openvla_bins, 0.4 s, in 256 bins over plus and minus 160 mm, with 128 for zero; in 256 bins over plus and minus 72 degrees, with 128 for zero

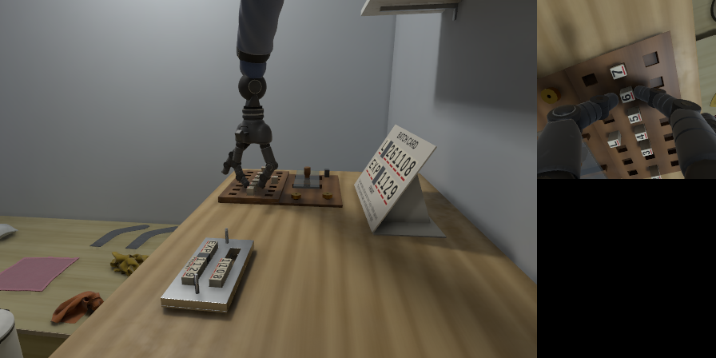R -40 3 998, 1 96 27, -86 -13 49, 71, tips 0 -24 176, 15 20 178, -15 118 160. Base. Camera 1122, -1 -96 -27

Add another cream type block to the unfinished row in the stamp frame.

128 129 128 128 128 128 107 128 133 128 128 125 128 128 128 128 128 128 128
